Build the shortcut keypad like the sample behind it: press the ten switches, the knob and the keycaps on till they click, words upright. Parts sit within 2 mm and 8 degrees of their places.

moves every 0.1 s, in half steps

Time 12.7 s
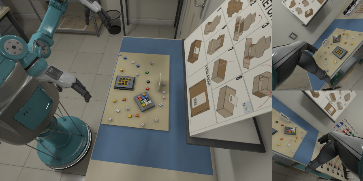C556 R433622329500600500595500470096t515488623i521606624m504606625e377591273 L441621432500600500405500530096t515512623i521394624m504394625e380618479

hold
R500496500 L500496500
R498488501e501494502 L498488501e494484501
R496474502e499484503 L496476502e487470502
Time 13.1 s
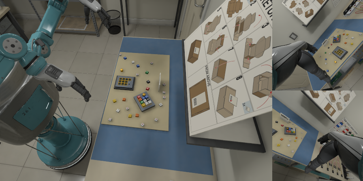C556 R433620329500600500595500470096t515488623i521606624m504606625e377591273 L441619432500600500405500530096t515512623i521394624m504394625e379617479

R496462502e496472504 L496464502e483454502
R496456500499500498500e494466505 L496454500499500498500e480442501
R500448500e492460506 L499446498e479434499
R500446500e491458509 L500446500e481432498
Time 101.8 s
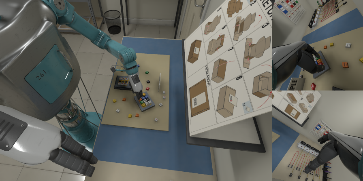C556 R459572265500600500595500469096t515488623i521606624m504606625e382563243 L491686364499600500447500585020t515478624i515429625m506457574e437654445

L592502397501438497500
L592506397501438497500e536486366
L586514404501442497500e548462385
L576520415501448497500e544452400
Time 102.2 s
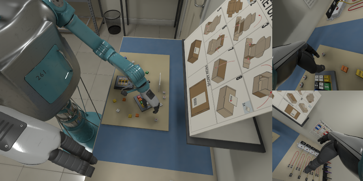C556 R459572265500600500595500469096t515488623i521606624m504606625e382563243 L509688344499600501416499555021t515478624i515429625m506457574e445651418

L556526441498462496500e525464420
L533528463498478496500
L514520484499490498500
hold
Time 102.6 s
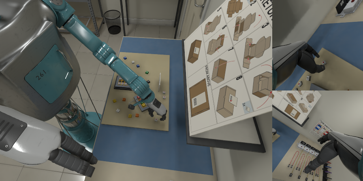C556 R459572265500600500595500469096t515488623i521606624m504606625e382563243 L515693336499600500409500542021t515478624i515429625m506457574e449645405

hold
L501502502
L501504502t500496500i499503500
L500514500502502499500t500494500i499505500
L497526499502504499500i500505500
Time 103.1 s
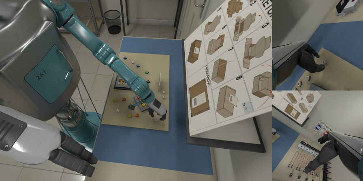C556 R459572265500600500595500469096t515488623i521606624m504606625e382563243 L515694337500600500409500542017t515475624i515431626m506457574e448645405

L497526499499504498500t500495500i500506500
L500520500t500496500i500506500
L500512500t500496500i500506500
Lt500496500i501506500
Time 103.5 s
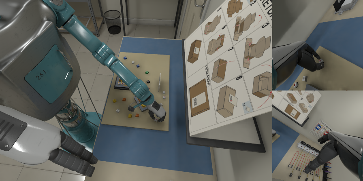C556 R459572265500600500595500469096t515488623i521606624m504606625e382563243 L515698336501600500410501544008t515470624i515437626m506457574e448646404

L500502500t500496500i501506500
Lt500495500i501506500
Lt500499500i500502500
Lt500495498i500505498m500500499
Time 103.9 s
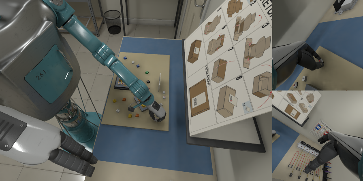C556 R459572265500600500595500469096t515488623i521606624m504606625e382563243 L515698336501600500410501544003t515468625i516442626m506457574e447646404

Lt501492497i501509496m500500497
hold
L499496503t501491498m500500497
L492476511500498500500m500500497
L484454526500496500500i501507498m500500497
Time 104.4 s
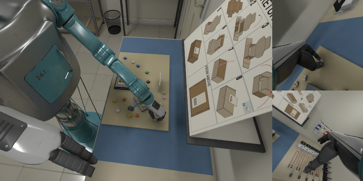C556 R459572265500600500595500469096t515488623i521606624m504606625e382563243 L514696337501600500410501543002t515467624i516443625m506456570e447646406

L463444556500490500500m500500497
L441448587501486502500e479534593
L428462607501482502500i501509498m500500497e468534607
L423474614501480502500
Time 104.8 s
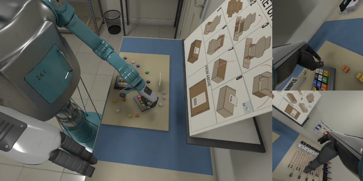C556 R459572265500600500595500469096t515488623i521606624m504606625e382563243 L504686353501600500406501535002t515466624i516442626m506456567e443653423

L421486615501480502500m500500497
L421494615501480502500
L422502617501480502500m500499498
L423508614501480502500
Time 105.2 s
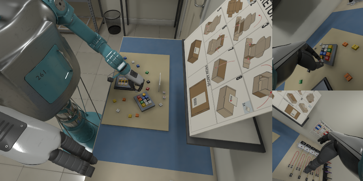C556 R459572265500600500595500469096t515488623i521606624m504606625e382563243 L487684377501600499402501521002t515467624i516443626m506456564e429657445

L428518607503482501500e428488598
L435524595503484501500
L451530569501488502500
L472530543501492502500
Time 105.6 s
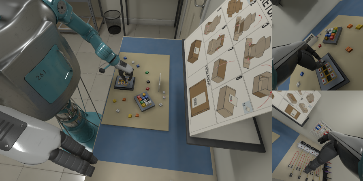C556 R459572265500600500595500469096t515488623i521606624m504606625e382563243 L474688397501600499401501510002t515467624i516443626m506455564e414654463

L487520520
L496508506
hold
hold
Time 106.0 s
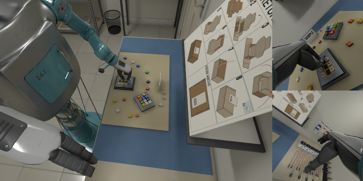C556 R459572265500600500595500469096t515488623i521606624m504606625e382563243 L473691399501600500400501509002t515467624i516443626m506455564e412653465

L502510499
L504518498
L502518499
L500512500
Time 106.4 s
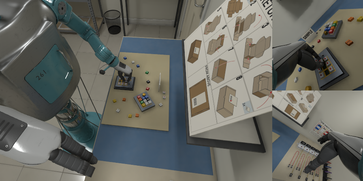C556 R459572265500600500595500469096t515488623i521606624m504606625e382563243 L473694399500600500400500509002t515467624i516443626m506455564e411654465

L500506500
hold
hold
L500502500t500496499i501504499
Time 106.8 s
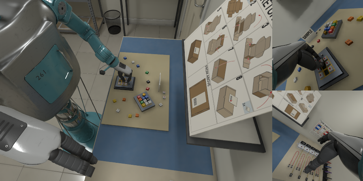C556 R459572265500600500595500469096t515488623i521606624m504606625e382563243 L473694399500600500400500509003t515467625i516443626m506455564e411654464

Lt500499500i500499500
L500504500t500501500
Lt500501500i499498500
Lt500502500i499497500
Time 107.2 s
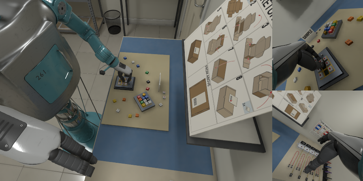C556 R459572265500600500595500469096t515488623i521606624m504606625e382563243 L473694399501600500400501509005t515469625i516443626m506455564e411654464

L500500500t500502499i499496500
L498490501t500504499i499492500m500500502
L498480501t500502500i499492500m500501506
L500482500t500499500i500497500m500501504
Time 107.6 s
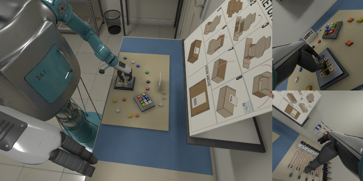C556 R459572265500600500595500469096t515488623i521606624m504606625e382563243 L473692399501600500400501509012t515472624i515435626m506456567e411654465

Lm500503505
Li500502500m500501504
Lm500501504
Lt500498500i500504500m500499504
